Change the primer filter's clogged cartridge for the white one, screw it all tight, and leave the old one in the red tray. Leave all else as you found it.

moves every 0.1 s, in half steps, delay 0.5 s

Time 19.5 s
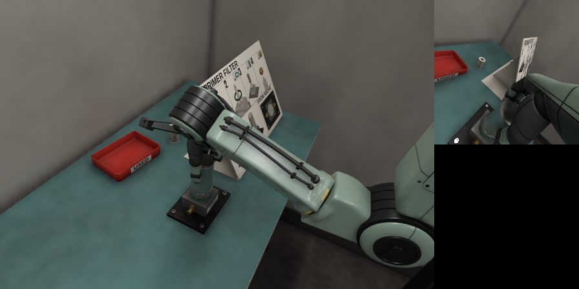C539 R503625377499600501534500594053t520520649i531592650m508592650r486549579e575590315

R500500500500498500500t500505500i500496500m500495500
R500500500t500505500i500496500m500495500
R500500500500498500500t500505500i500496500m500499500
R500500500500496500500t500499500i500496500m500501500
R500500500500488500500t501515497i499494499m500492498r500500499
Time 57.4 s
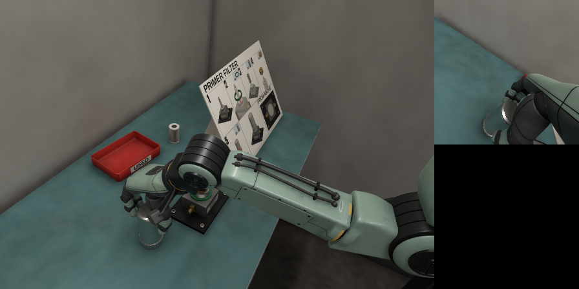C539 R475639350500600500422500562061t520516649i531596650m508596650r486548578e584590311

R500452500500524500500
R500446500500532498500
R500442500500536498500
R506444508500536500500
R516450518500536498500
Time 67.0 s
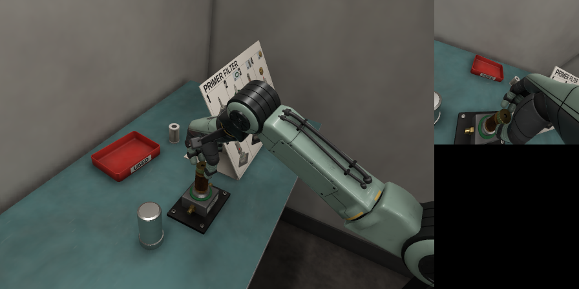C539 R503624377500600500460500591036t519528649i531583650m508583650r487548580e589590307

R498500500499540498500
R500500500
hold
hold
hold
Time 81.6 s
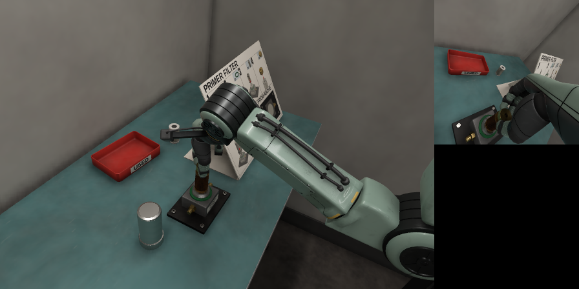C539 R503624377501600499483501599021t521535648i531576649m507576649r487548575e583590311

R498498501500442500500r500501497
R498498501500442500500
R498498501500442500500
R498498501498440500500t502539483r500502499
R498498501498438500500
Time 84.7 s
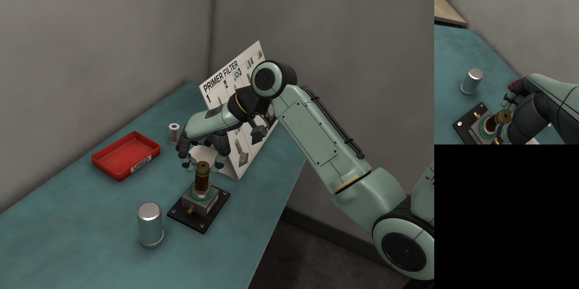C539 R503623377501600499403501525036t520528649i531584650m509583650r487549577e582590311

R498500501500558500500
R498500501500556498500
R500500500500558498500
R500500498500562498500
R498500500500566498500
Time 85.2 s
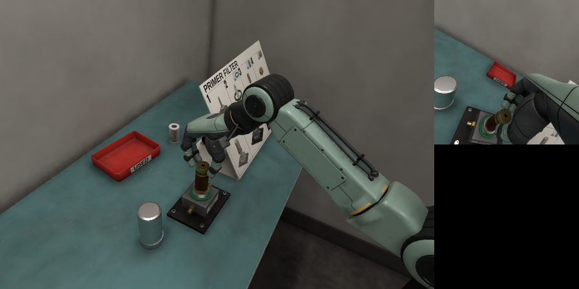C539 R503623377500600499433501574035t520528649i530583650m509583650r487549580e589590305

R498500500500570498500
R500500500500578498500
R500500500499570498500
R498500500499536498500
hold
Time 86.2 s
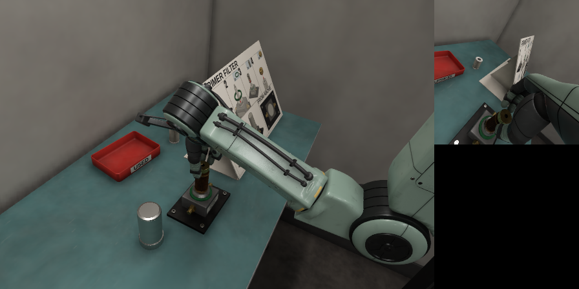C539 R502623377500600500536500593035t520528649i530583650m509583650r487549580e572590316

R500500500500496500500t499504500i500494500m500495500
R502500500t499499500i500494500m500499500
R502500500500498500500t500503499i500497499m500497499
R500500500500496500500t501520494i499491497m499490496r500500498
R500500500500494500500t503534488i498485494m499485493r500500496
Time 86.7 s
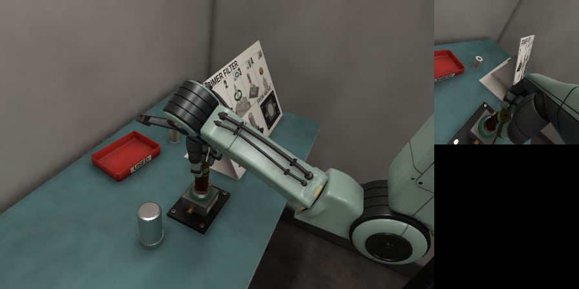C539 R503623377500600500536500593028t520532649i530579650m508579650r487549580e572590316

R500500500500480500500t503531489i498486495m499487494
R500498500500450500500t503530490i497485495m499487495r500500496
R502498500500428500500r500500497
R502498500500426502500t504532489m500486495r500500497
R502498500500432502500t504536486i498482494m500484493r500501497
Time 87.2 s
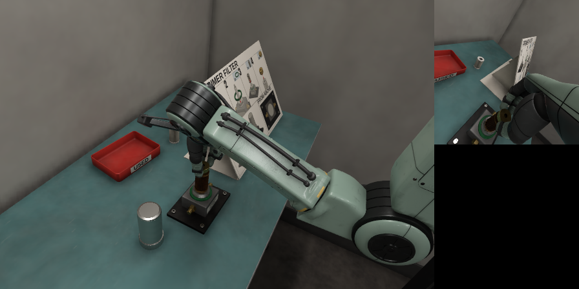C539 R503624377500600500532500595023t520534648i531576650m508576649r487549578e573590316

R502500500501436502500t504541482i497479492m499481491r500501497
R500500500501440502500r500501497
R500498500500442502500r500501497
R502498500500442502500
R500498502500444502500
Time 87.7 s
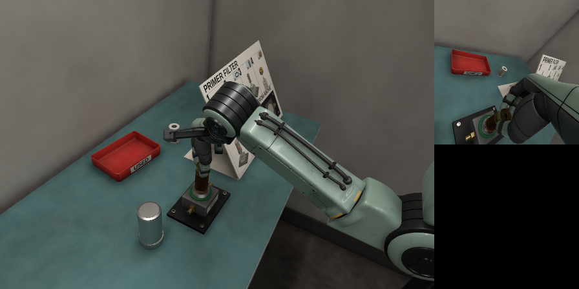C539 R503623377501600499479501598021t521535648i530576650m508575650r487549573e584590311

R500498502500444500500i497478491r499501499
R500498502500442500500
R500500502500440502500
R500498502500438502500
R500498502498436500500
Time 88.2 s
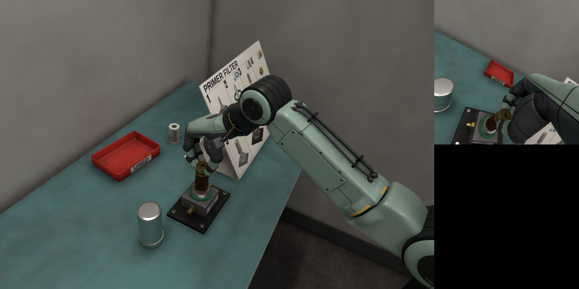C539 R503623377500600500429501571020t521536648i530576650m506575649r487551568e590590305

R500498502498430500500
R500498502498424500500t502540483
R500498500498416500500
R498498500498412500500
R500498502498436500500
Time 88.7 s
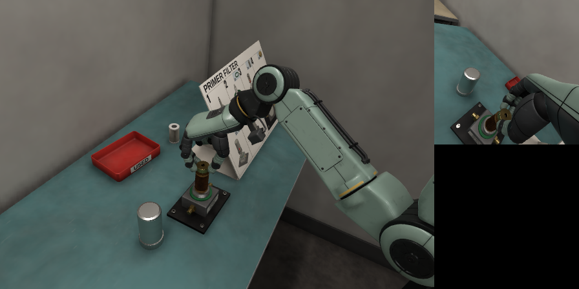C539 R503623377500600500402500521020t521536648i530576650m506575649r486551567e584590308

R498498501498472500500
hold
hold
R500500500500500500500
hold
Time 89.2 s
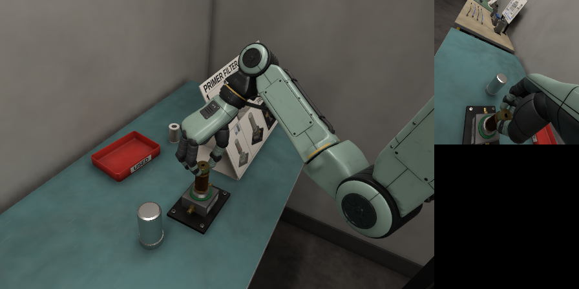C539 R503623377500600500414500449020t520535648i530576650m506575649r486551567e572589326

hold
hold
R498498500498502500500t502531488i498483494m501486494
Rt500511497i499494498m501495498
R498498500500502500500t500499500i500501500m499500500
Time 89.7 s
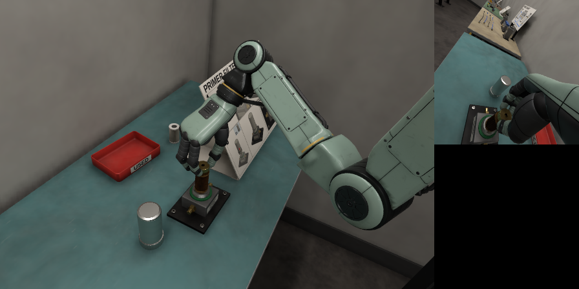C539 R503623377499600500418500443020t520536648i530576650m506575649r486551567e570588329

R500498500500504498500m499500500
R500500500500506500500i500501500m499501500
R500500500500514500500t500501500
R500500500500546500500t500499500i499503500m500503500
R500500500500576500500t500495500i499507500m501506500r500499503
R500500498500582500500t500495500i500508500r500499506
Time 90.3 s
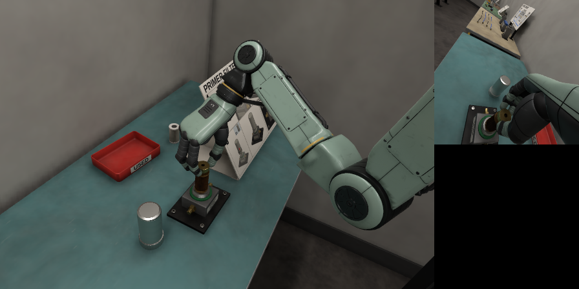C539 R503623377500600500417500445024t519533648i531577650m506576650r486551567e570588329

R501500496502580500500i501504500m502504500r501499506
R500500498502574500500t501500500i501500500r501499507
R500500500502566500500t500501500i500498500r500499506
R500500500502562500500t500501500r500499505
R500500500502560500500
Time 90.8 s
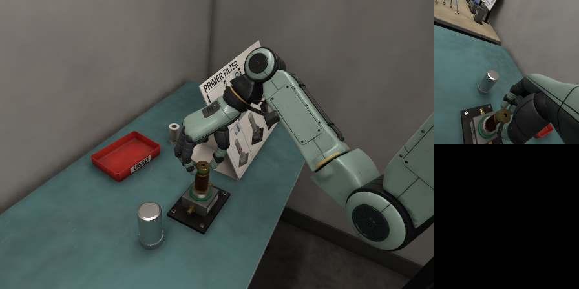C539 R503623378500600499401500483033t519529649i530583650m506581650r486551569e575590321

R500500498502558500500r500499501
R500500498502556500500
R500500500500556498500
R500500502500558498500
R498500500500558500500
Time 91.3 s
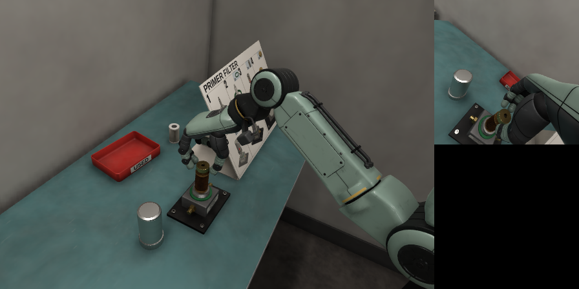C539 R503623377500600499412501548036t519528649i531584650m508584650r486549579e586590307

R498500500500558500500
R500500500500562498500
R500500500500566498500
R498500500500570498500
R498502500499576498500
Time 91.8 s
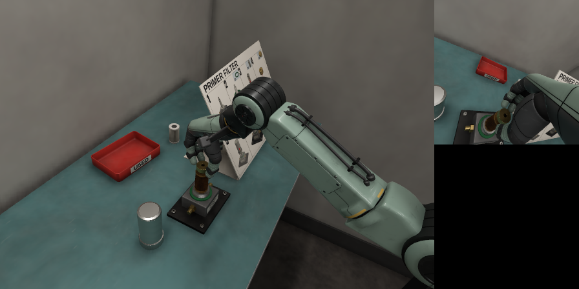C539 R503623377500600499451501587036t519528649i531584650m508584650r486548580e590590306

R498500500499568498500
R498500500499538498500
hold
hold
hold
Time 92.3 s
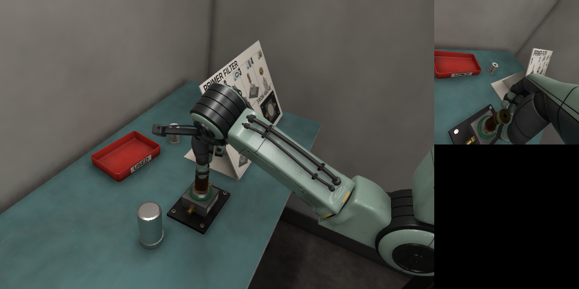C539 R503623377499600500513500599036t519528649i531584650m508584650r486548580e581590312

hold
R500500500500498500500t500502500i500497500m500497500
R500500500t500505500i500495500m500495500
R500500500500498500500i500495500m500495500
R500500500500496500500t500504500i500495500m500495500
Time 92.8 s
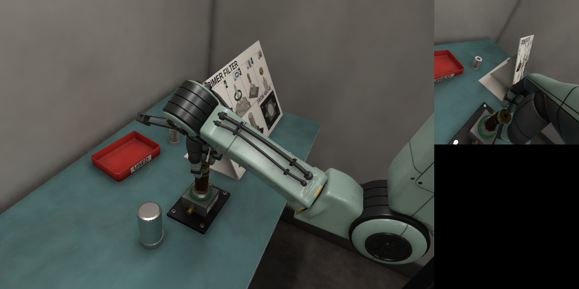C539 R503623377500600500537500593036t519528649i531584650m508584650r486548580e572590316

Rt500499500i500495500m500495500
R502500500500498500500i500498500m500499500
R500500500500496500500t501516496i499493498m500493497r500500498
R500500500500488500500t503533489i498486495m499487494r500500496
R500500500500460500500t505544482i497480492m499481491
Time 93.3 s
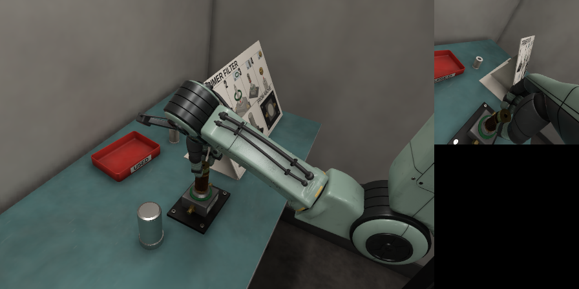C539 R503623377500600500535500594027t520532649i531578650m508579650r486548580e572590316

R500500500500430502500t505542482r500500496
R502498500500424502500t505542482i497479492m499481491r500500497
R502498500500430502500r500500497
R500500500501434502500r500501497
R500498500501438502500r500501497
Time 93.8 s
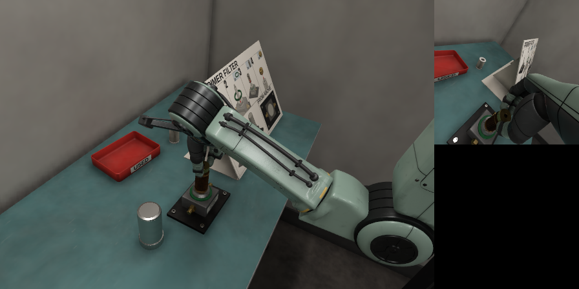C539 R503623377501600500526500597022t519534648i531575650m508576649r486548577e574590315

R502498500500440500500
R502500500500442500500t506541482r500501497
R500498500500442502500
R500498500500442502500
R500498502500444502500r500502499
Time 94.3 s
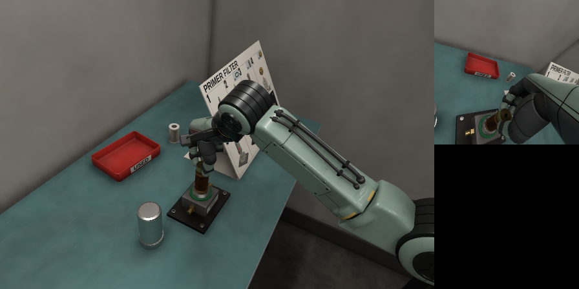C539 R503623377501600499460501592021t519535648i531575650m507575649r486549572e588590308

R500498502500442502500
R500498500500438500500
R500498500500438500500
R500500502500432500500
R500500500500424500500
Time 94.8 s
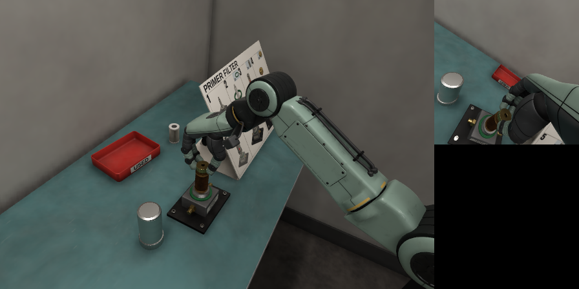C539 R503623377501600499417501556021t519535648i531575650m507575649r486550568e588590305

R500498500498420500500
R500500502498414500500
R500498502498426500500
R498498500498464500500
R498498500499492498500
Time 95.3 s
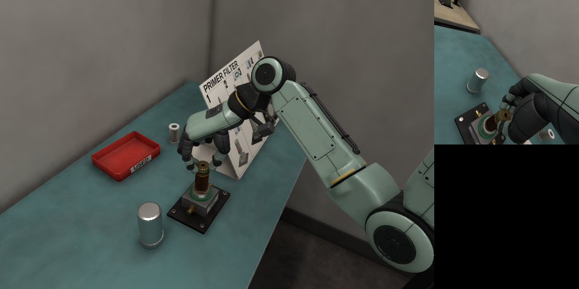C539 R503623377500600501400500497021t519535648i531575650m507575649r486552568e580590313

hold
hold
R500498500500500500500
Rt505534488i497482494m500485494
Rt502513497i499493498m500494498
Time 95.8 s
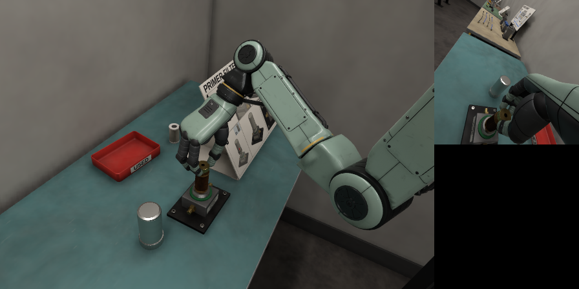C539 R503623377499600500418499443021t519535648i531575650m507575649r486552568e570588329

R500500500500502500500t500499500i499500500m499500500
R500500498500504500500i500501500m500500499
R500500500500504500500i500501500m500501500
R500500500500506500500t500500499
R500500500500512500500t500499500i500502500m500502500
R500500498500542500500t500495500i499506500m500507500r500499503
R500500498500574500500t501495500i499506500r500497507
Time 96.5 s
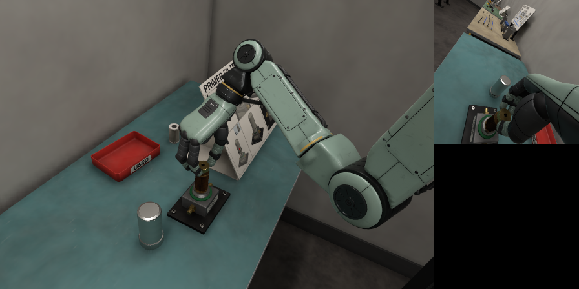C539 R503623377500600500417500444023t519534649i532576650m507576650r486552568e570588329

R502500499500582500500t501497500m501504500r500497508
R500500498502580500500t501500500i500501500r500498507
R500500500502574500500r500499505
R500500500502566500500r500500503
R500500500502562500500
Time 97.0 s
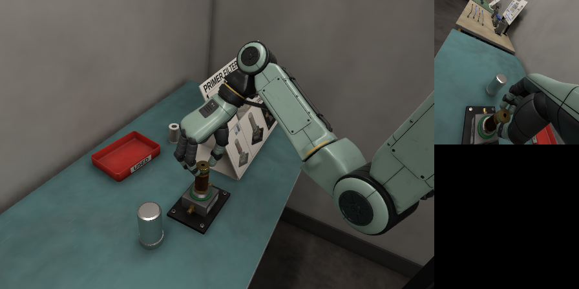C539 R503623378500600499409500459030t519531648i532580650m507580649r486552568e573589325

R500500498502560500500r500500501
R500500498502558500500
R498500500502558500500
R498500500500558498500
R500498500500558498500
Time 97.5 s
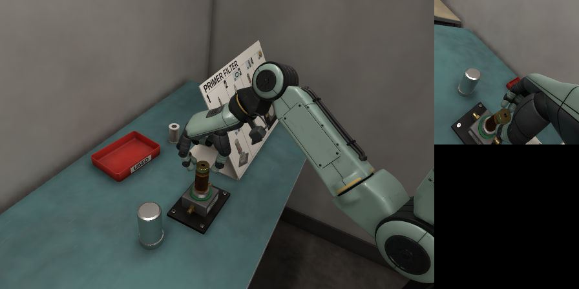C539 R503623377500600499405500530036t520528648i531584650m508584649r486548579e584590309

R500500500500556500500
R498500500500556500500
R498500500500562498500
R500500500500566498500
R498500500500570500500
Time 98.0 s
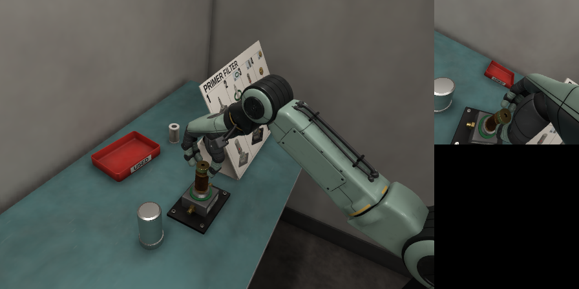C539 R503623377500600499436501577036t520528648i531584650m508584649r486548580e590590305

R498502500498576500500
R500500500499570498500
R500500500499540498500
R500500500499512498500
hold
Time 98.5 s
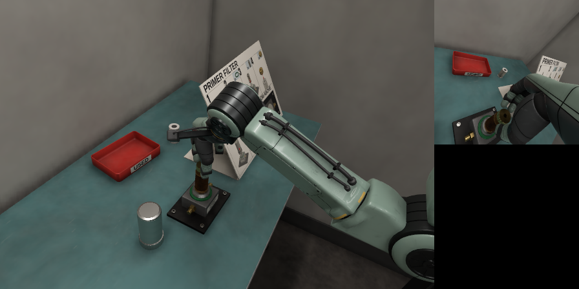C539 R503623377500600500490500599036t520528648i531584650m508584649r486548580e584590311

R500500498
Rt500501500i500497500m500498500
Rt500504500i500495500m500496500
R500500500500498500500i500495500m500496500
R500500500500496500500t500503500i500494500m500496500
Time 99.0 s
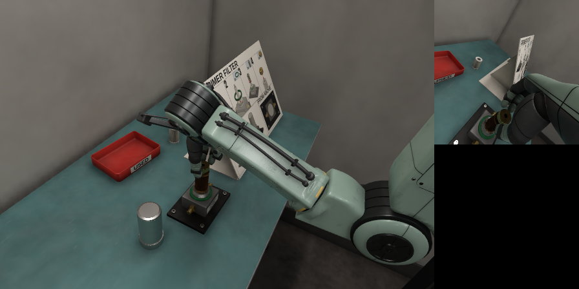C539 R503623378500600500536500593036t520528648i531584650m508584649r486548580e572590316

Rt500503500i500494500m500496500
R500500500500498500500t500498500i500499499m500496500
R500500500500496500500i499500499m500499500
R500500498500494500500t500511497i498493498m500496498r500500499
R500500498500484500500t502527492i498485496m499489495r500500497
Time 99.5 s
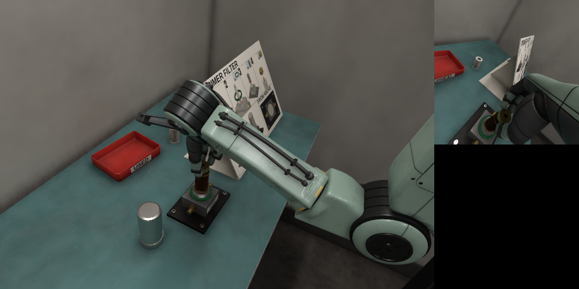C539 R503623377500600500535500593029t520531648i531579650m508580649r486548580e572590316

R500500500500454500500i498485496r500500496
R500500500500428500500t503528491i498483495m499487495r500500496
R502498499500426502500t504530490i497483495m500487495r500500497
R502500499500432502500t504534487i497481493m500485493r500500497
R500500500500434502500t505539484i496477491m499482492r500501497
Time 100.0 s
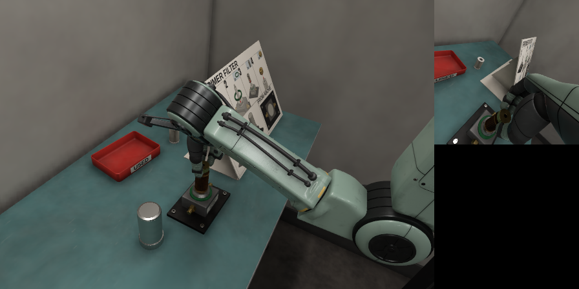C539 R503623377500600500532500595026t520532648i531577650m508577650r486548579e573590315

R500500500500438502500r500501497
R500500500501442502500r500501497
R502500500501442502500t505539483r500501497
R502500500500442500500
R500500500500444500500r500501498
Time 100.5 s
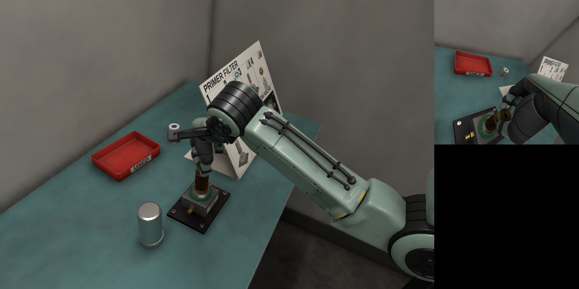C539 R503623377500600499475501597022t520534648i531575650m508576649r486548574e586590309

R500500502500444500500
R500500502500442500500
R500500502498438500500
R500500502498436500500
R500500502498430500500
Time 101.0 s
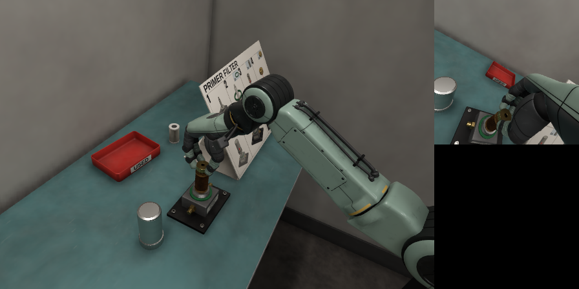C539 R503623377500600500426500567020t520535648i532575650m506575649r486550569e589590305

R500500502498424500500
R498500501498418500500
R498500501498412500500
R498498501498434500500
R498498500498470500500
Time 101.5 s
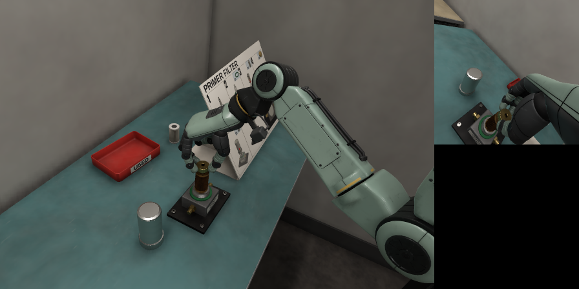C539 R503623377500600500401500516020t520535648i532574650m506575649r486551568e582590311

hold
Rt503538484i495477491r500501499
Rt503537485i495478491m501484492
Rt501518495i497489497m501492497r500501500
R498500500500502498500t501500500i501500500m499500500r500499501
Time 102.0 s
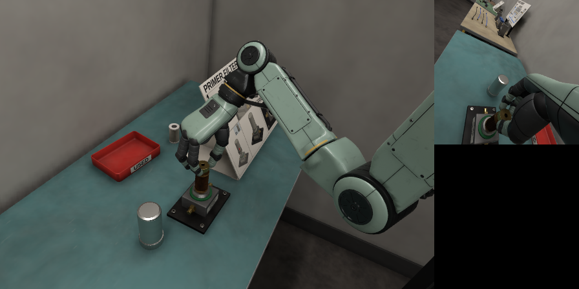C539 R503623377500600500416500446020t521535648i532574650m506575649r486551568e571588328

R498500500500504498500t501500500i500501500m499500500
R500500500t501500500m500501500
R500500500500504500500i500501500m500501500
R500500500500508500500t500500499i500501499m500502499
R500500500500532500500t500497499i500506499m500506499r500500501
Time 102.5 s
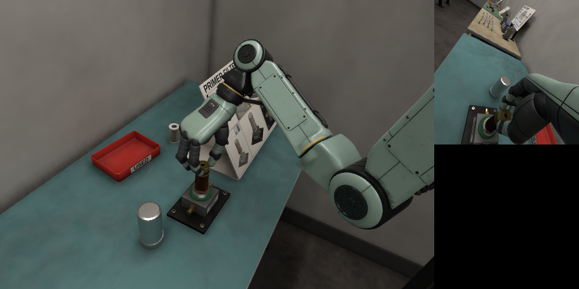C539 R503623377500600499418499443021t520535648i532574650m507576649r486552567e570588329

R500500500500566500500t500495500i499509500m501506501r500498506
R502500499500582500500i499506500r500498507
R503500497502582500500t499499501m501501501r500498507
R500500498502576500500i499499500m501500500r500500506
R498500500502568500500m501500500
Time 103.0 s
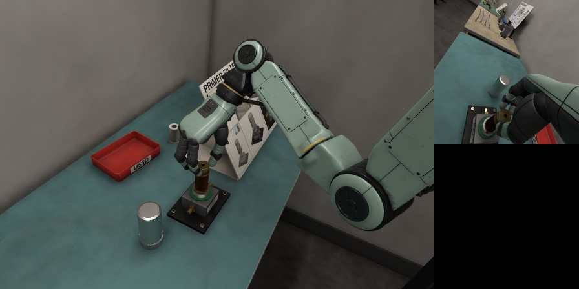C539 R503623377500600500415500447026t520532648i532577650m506577649r486551568e570588329

R500500500502564500500t500501500
R500500500502562500500r500500501
R500500500502560500500
R500500500502558500500
R500500500502558500500
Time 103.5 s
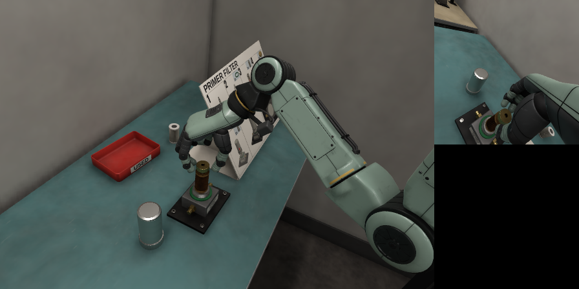C539 R503623377501600499401501514037t520528649i531584650m507583650r486548577e581590312

R498500500500556498500
R498500500500556498500
R498500500502558500500
R500500500500560500500
R500500500500564498500
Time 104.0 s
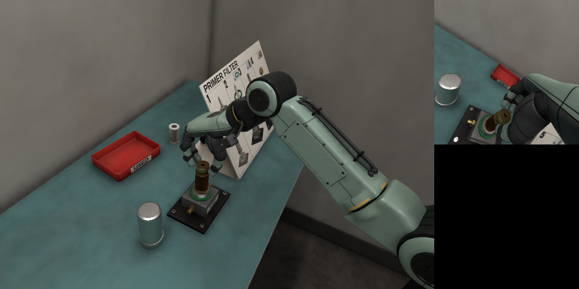C539 R503623377500600499426501567036t519528649i531583650m508583650r486548579e589590305

R498500500500568498500
R498502500499574498500
R498502500499576498500
R498500500500552498500
hold
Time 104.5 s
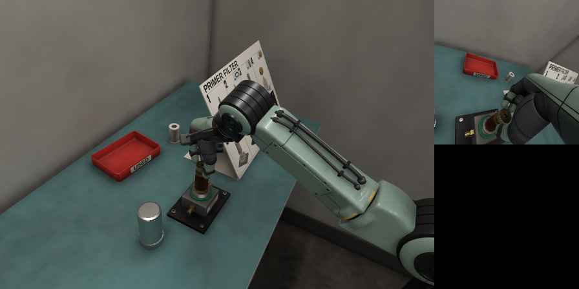C539 R503623377500600499473501596035t519528649i531583650m508583650r486548579e587590309

hold
hold
R502500500498500500500
hold
Rt500503500i500498500m500497500
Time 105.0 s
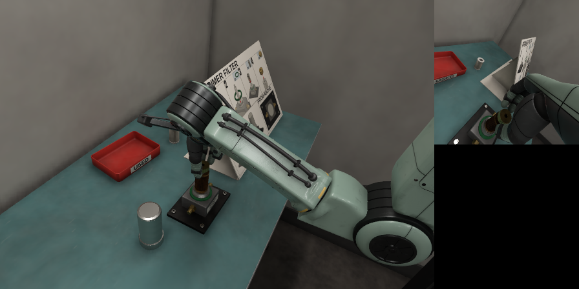C539 R503623377500600501535500594035t519528649i531583650m508583650r486548579e573590316

R500500500500498500500t500505500i500496500m500495500
R500500498t500505500i500496500m500495500
R500500498500498500500t500505500i500496500m500495500
R500500500500496500500t500499500i500496500m500495500
Ri500498500m500500499
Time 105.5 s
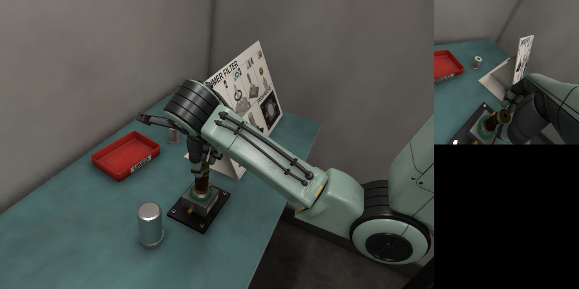C539 R503623377500600500536500593035t519528649i531583650m508583650r486548579e572590316

R500500500500496500500t501515496i499494498m500494497r500500499
R498500500500494500500t503533489i498488496m499487494r500500496
R498500500500478500500t504538485i498483494m499482492
R500498500500448500500t504536486r500500496
R500496502500426502500t504538484i497481493m499481491r500500497
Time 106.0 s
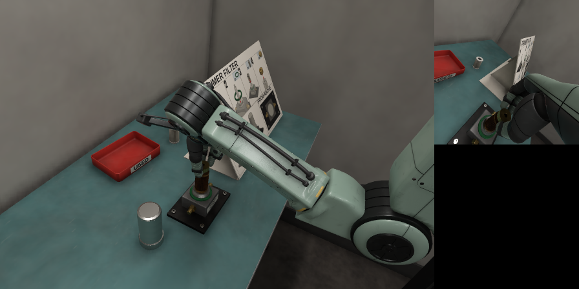C539 R503623377500600500534500594026t520532649i531578650m508577650r486548579e573590316

R500496502500426502500t504539483i497481493m499480491r500500497
R500496502501434502500r500501497
R500496502501438502500t502540483r500501497
R500494502500440502500
R498494501500442502500r500501497
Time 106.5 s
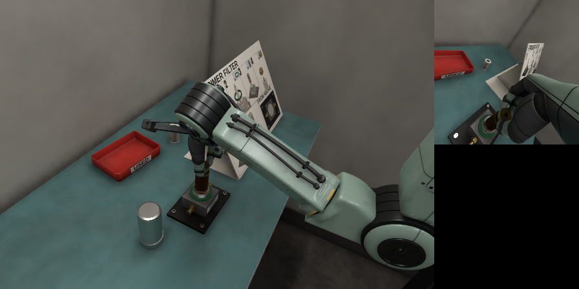C539 R503623377501600499513500599021t521536648i531576649m508576649r486548575e578590314

R498494501501442502500
R498494500501442502500
R498494500500442502500t501540482r500502499
R498492501500444502500
R498492501500440500500
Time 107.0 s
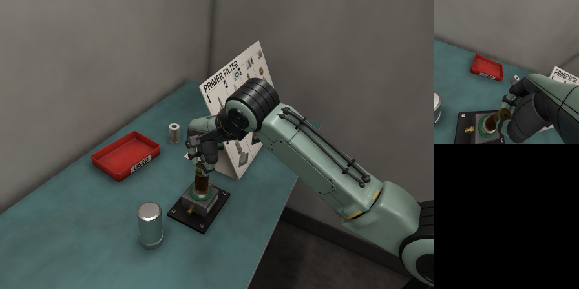C539 R503623377501600499450501587020t522536648i531576649m506575649r486549571e589590307

R498492501500436500500
R498492500498436500500
R498492500498430500500
R498498500498422500500t501539483i496481493
R498498500498416500500
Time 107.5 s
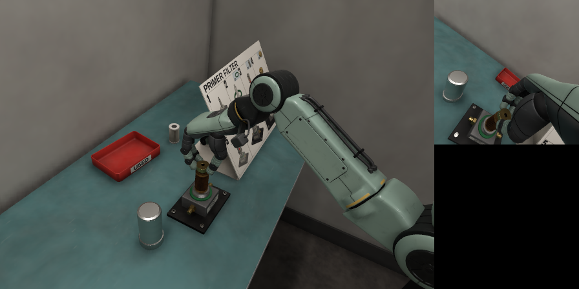C539 R503623377500600500412500547020t521536648i532576649m506575649r486552568e587590306

R498498500499408498500
R498498500497420497500
R498498500496458499500
Rt500539483
R499498498499498498500
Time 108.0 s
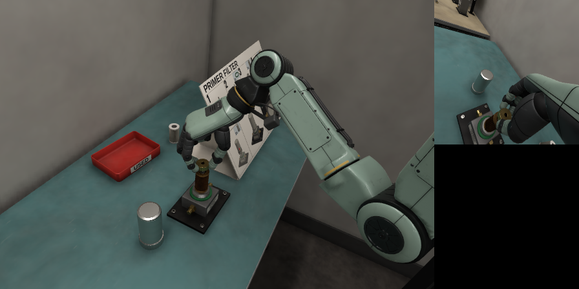C539 R503622377500600501401500483020t521536648i531576649m506575649r486552568e577590319

hold
hold
R499492498
R499482498500502498500
R499474498499512498500
